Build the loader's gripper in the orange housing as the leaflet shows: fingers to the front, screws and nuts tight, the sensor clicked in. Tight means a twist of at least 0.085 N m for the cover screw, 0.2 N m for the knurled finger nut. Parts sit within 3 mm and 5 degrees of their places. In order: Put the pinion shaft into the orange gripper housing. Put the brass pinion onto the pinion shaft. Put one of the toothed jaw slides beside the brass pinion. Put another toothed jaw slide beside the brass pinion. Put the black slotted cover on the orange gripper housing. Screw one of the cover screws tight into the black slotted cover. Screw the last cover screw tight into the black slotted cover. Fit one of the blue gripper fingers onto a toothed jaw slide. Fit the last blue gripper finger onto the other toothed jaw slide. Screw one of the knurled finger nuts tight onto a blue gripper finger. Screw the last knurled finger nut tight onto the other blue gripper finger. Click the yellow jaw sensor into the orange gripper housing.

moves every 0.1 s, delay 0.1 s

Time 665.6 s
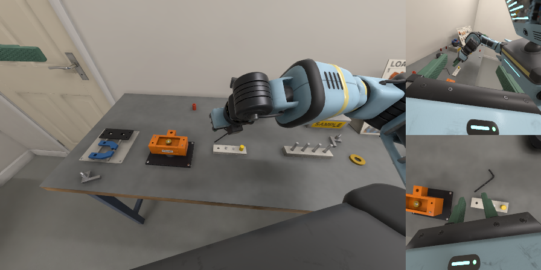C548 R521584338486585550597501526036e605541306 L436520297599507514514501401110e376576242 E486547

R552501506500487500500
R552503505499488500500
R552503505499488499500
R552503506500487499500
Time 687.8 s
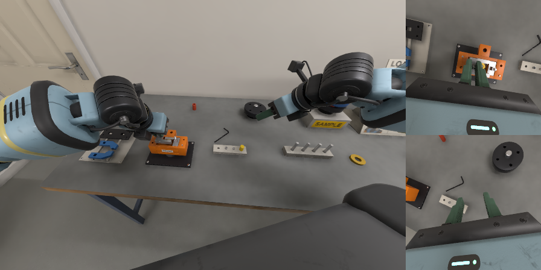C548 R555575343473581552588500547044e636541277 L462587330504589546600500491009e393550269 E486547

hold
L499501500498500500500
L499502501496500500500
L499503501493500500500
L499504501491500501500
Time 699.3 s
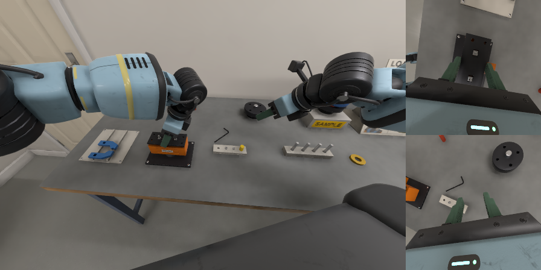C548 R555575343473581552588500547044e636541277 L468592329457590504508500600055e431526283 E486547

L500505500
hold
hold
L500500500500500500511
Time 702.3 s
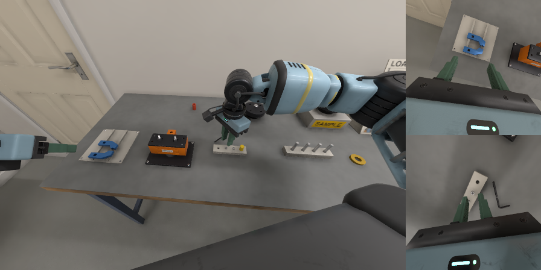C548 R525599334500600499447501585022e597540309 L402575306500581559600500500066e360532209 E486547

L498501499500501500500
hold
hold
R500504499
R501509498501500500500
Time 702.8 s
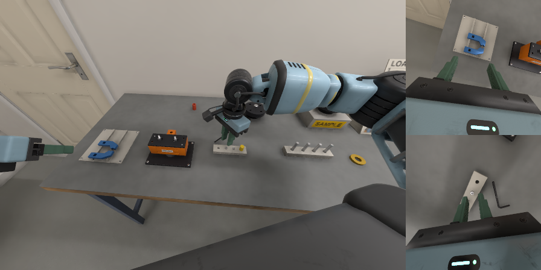C548 R525599334500600499447501585022e597540309 L401576305501581559600500499066e360533208 E486547

R502516498
R502519499
R501517500
R500512500
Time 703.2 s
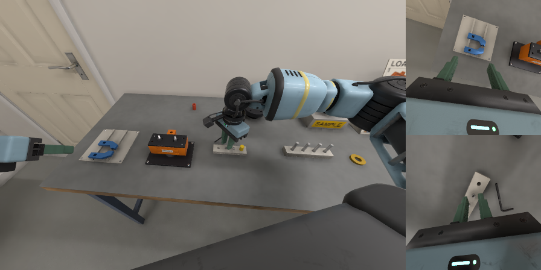C548 R525606334500600500447500585022e598544309 L401576305501581559600500499066e360533208 E486547

hold
R500502500
hold
hold
R500500500500500500478
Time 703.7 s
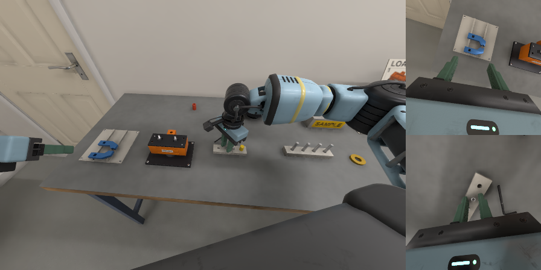C548 R525608334500600500447500585022e598545309 L401576305501581559600500499066e360533208 E486547

hold
hold
hold
hold
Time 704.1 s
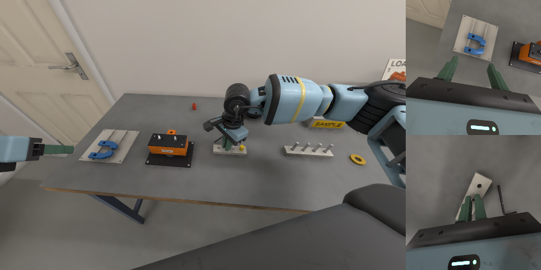C548 R525609334500600500447500585008e598545309 L401576305501581559600500499066e360533208 E486547

hold
R500494500
R500488500500499500500
R497485500500496500500
R493486500500492500500
R487487499500486500500
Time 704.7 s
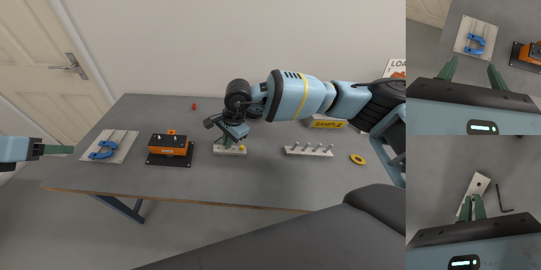C548 R524604334500600500444500583008e597542310 L401576305501581559600500499066e360533208 E486547

R481487499500478500500e483491506
R473484499500469500500e475489508
R468482499501463500500
R464483499501459499500
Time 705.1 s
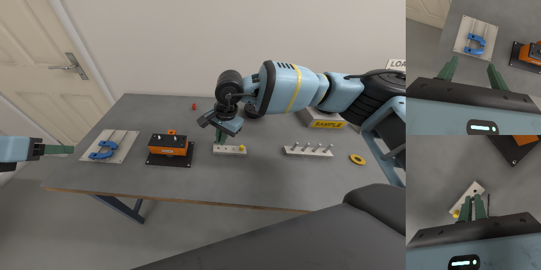C548 R515598333500600500417500556008e587539313 L401576305501581559600500499066e360533208 E486547

R462483499501457499500
R462484499501456500500
R463484499501457500500
R465487499501460500500
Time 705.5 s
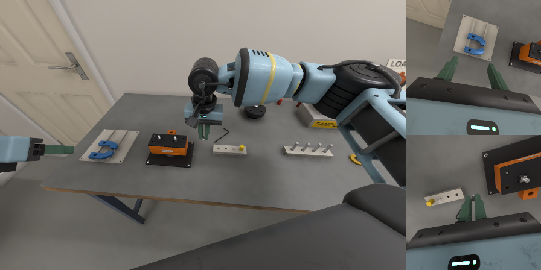C548 R499590333501600501400501496008e571536315 L401576305501581559600500499066e360533208 E486547

R468490499501464500500e470493500
R475494499501471500500
R482497499501478500500
R489501500501486501500
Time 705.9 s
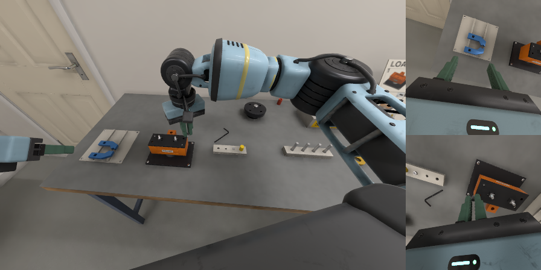C548 R487586333501600503414502450008e560535315 L401576306501581559600500499066e360533208 E486547

R494504500500493501500
R498504500
R499502500500499500500
R500500500
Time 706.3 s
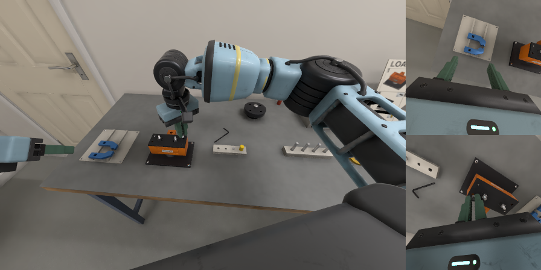C548 R484588333500600503419502442008e559536315 L401576305501581559600500499066e360533208 E486547

hold
hold
R500500500500497500500
R500500500500493500500
R500501501500488499500
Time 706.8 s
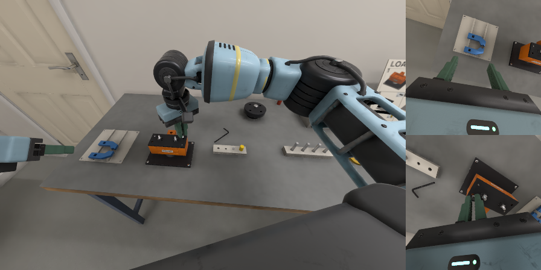C548 R484588333500600503420502440008e559536315 L401576305501581559600500499066e360533208 E486547

R501501501499484499500
R500501501499483500500
R500501500499483500500
R500501500500482499500
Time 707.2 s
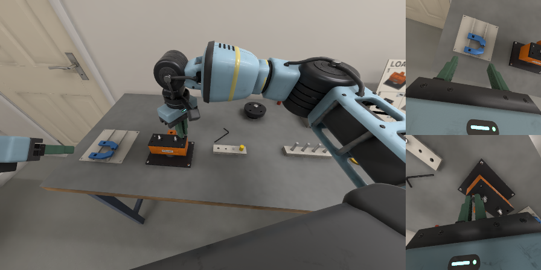C548 R484588333501600502435502424008e559536315 L401576305501581559600500499066e360533208 E486547

R500501500500483499500
R500502501500488500500
R500504501500493500500
hold
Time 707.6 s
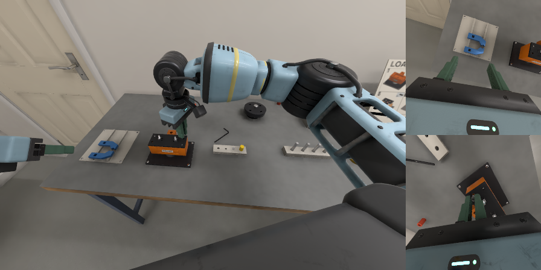C548 R484589333502600501454502411008e558537315 L401576305501581559600500499066e360533208 E486547

hold
hold
R500502499
R500504499500500501500
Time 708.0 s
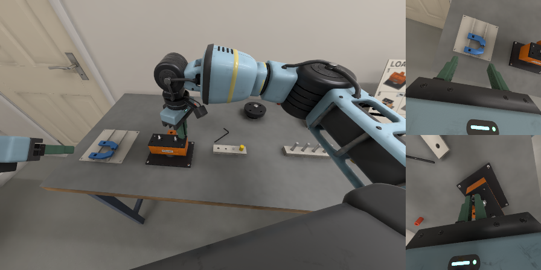C548 R484589333502600502456502410008e558538316 L401576305501581559600500499066e360533208 E486547

R500506500
R500505500
hold
R500501500
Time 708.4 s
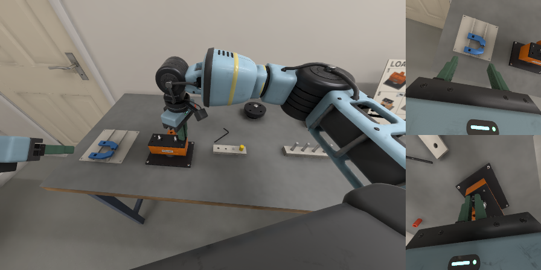C548 R484591333501600501456502410008e559539316 L401576305501581559600500499066e360533208 E486547

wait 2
R500501500500522500500
R500501500500545500500
R500501500499554500500e499496500
R500501500499554500500
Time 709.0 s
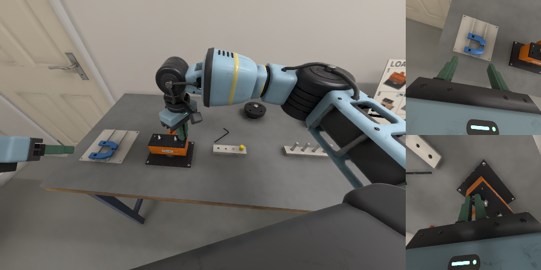C548 R484591333501600502423502436008e559538316 L401576305501581559600500499066e360533208 E486547

R500501500500555500500
R500502500500555500500
R500502500500555500500
R500502500500555500500
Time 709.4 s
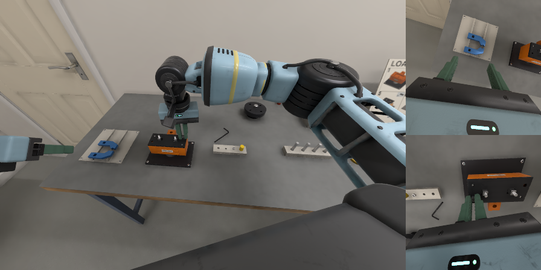C548 R484591333501600501401501511008e559537315 L401576305501581559600500499066e360533208 E486547

R500502500499554500500
R500502500499554500500e499497500
R500502500500555500500
R500502500500555500500
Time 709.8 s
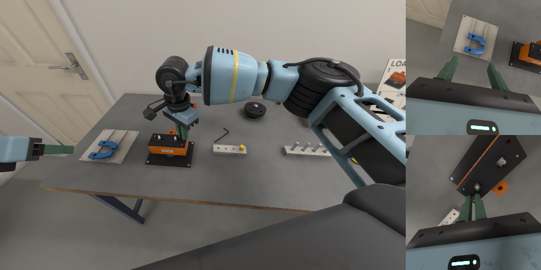C548 R485591333501600501432500573008e559536315 L401575305501581559600500499066e360533208 E486547

R500502500500555500500
R500502500500551500500
R500502500500532500500
hold
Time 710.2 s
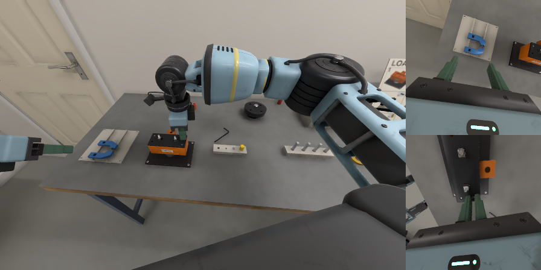C548 R485591333501600501510498599008e559534315 L401575305501581559600500499066e360533208 E486547

R500502500500502500500
hold
hold
R500502500499522500500e500495499
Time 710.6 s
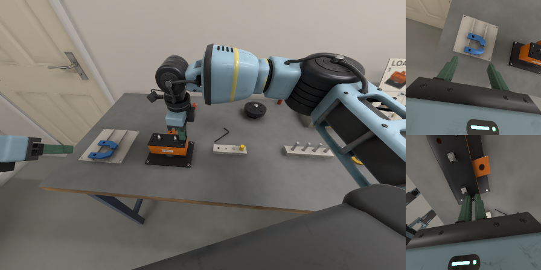C548 R485591333501600502515498599008e559534315 L401575305501581559600500499066e360533208 E486547

R500502500499544500500
R500502500500553500500
R500502500500554499500
R500502500500555499500
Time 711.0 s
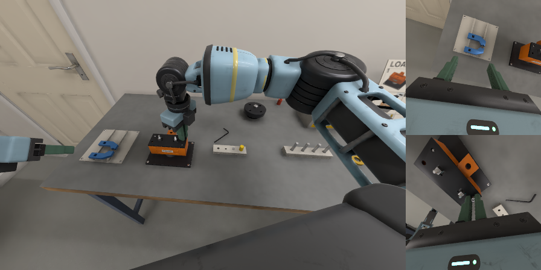C548 R484591333501600501561498579008e559533315 L401576306501581559600500499066e360533208 E486547

R500502500500555500500
R500502500500554500500
R500502500500554500500
R500502500499555500500
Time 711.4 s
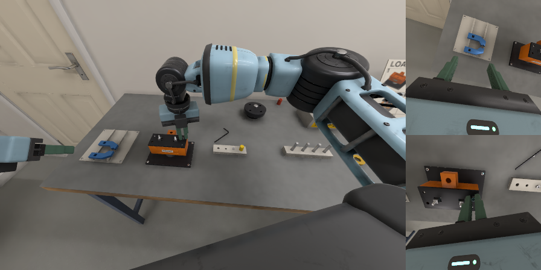C548 R484591333501600502600499500008e559532315 L401576306501581559600500499066e360533208 E486547

R500502500499555500500
R500502500500555499500e497494499
R500502500500554499500
R500502500500554500500
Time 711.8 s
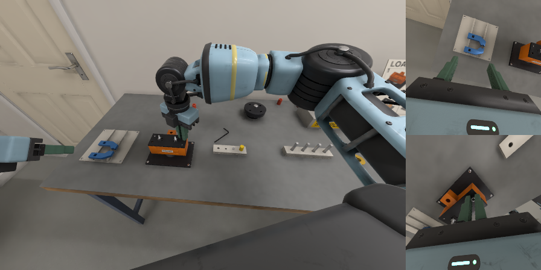C548 R484591333501600502569500427008e558529314 L401575305501581559600500499066e360533208 E486547

R500502500500551500500
R500502499499532500500
R500502499499512500500
hold
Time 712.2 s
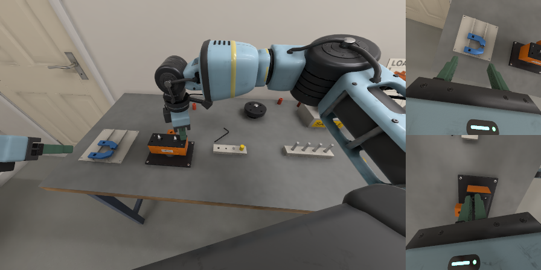C548 R484590333501600502519501402008e558528314 L401575305501581559600500499066e360533208 E486547

hold
R500502499500499500510
R500502499500499500505
R500501500
